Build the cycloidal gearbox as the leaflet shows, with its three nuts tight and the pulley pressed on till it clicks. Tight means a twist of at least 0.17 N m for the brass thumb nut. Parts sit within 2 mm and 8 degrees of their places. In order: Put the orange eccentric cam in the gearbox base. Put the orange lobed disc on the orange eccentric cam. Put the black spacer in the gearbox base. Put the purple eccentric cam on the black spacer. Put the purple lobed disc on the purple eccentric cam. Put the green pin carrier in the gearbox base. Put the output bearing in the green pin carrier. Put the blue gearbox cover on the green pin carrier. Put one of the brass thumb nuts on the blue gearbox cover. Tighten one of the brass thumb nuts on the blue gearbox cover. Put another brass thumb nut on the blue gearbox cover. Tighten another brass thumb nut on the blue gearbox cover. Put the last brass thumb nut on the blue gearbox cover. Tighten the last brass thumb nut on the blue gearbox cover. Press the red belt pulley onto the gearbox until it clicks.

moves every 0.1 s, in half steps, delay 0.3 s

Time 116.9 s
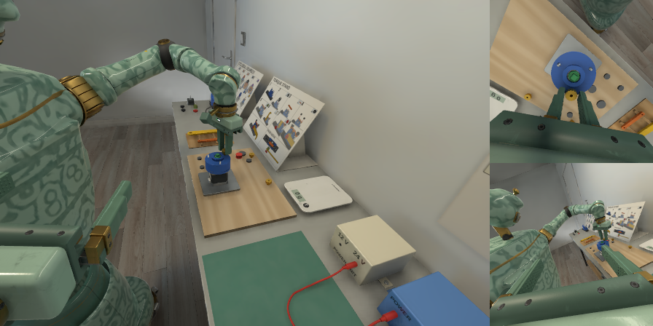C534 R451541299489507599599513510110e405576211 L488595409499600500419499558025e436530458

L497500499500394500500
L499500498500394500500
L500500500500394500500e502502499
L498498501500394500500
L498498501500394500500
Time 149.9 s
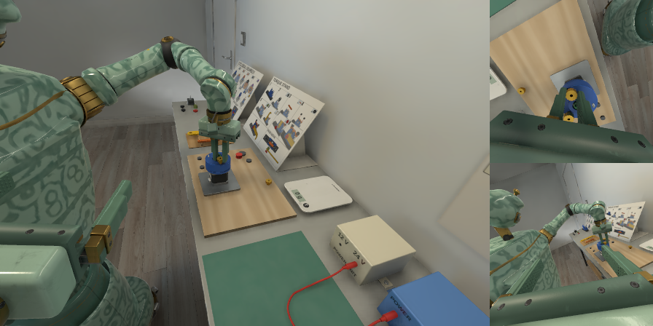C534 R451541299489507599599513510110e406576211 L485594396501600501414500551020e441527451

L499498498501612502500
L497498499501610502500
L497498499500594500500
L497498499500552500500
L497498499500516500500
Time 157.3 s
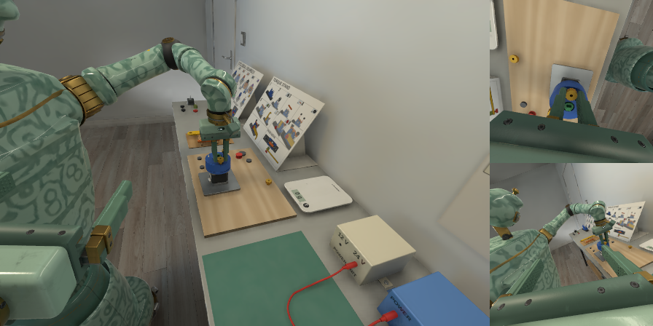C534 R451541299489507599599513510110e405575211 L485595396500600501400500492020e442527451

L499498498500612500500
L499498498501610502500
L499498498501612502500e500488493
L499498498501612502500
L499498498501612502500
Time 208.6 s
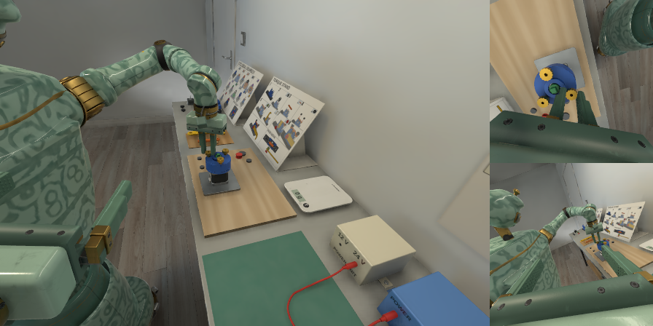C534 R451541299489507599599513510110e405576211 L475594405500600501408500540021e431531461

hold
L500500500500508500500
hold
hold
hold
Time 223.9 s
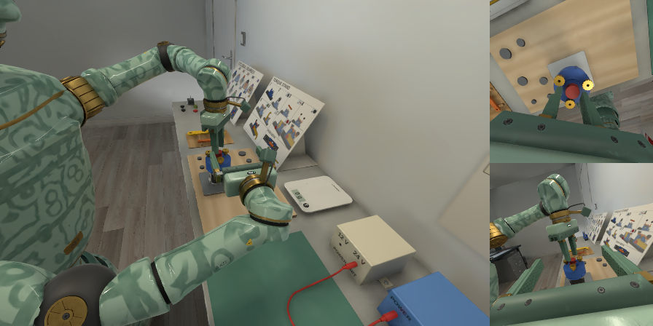C534 R497570369469495595595500531110e450577281 L483587405507600498473500404035e430530462

R510490463 L499428555493488466500
L501446539494490468500
L502468522497494476500
L501486509499498487500
hold
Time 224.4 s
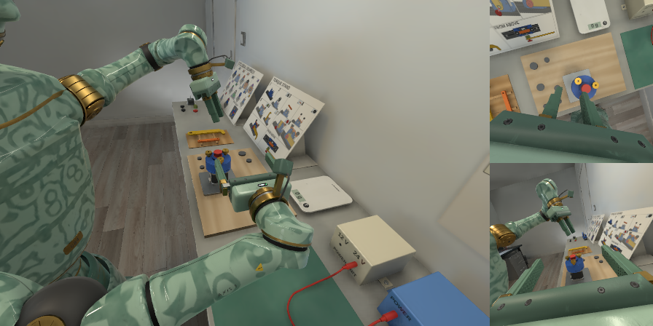C534 R501567357469495595595500531110e451574276 L483566418538592493483500401035e413536473

R499498498
hold
L498500501
hold
hold
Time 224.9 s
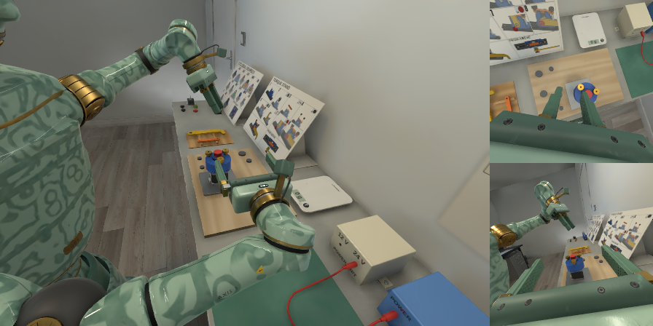C534 R501567357469495595595500531110e451574276 L483564420546588493484500401035e411538474

hold
hold
hold
hold
hold
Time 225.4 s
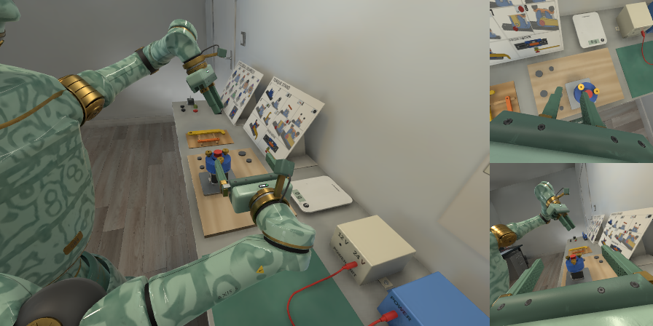C534 R501567357469495595595500531110e451574276 L483564420546589493484500401035e411538474

done
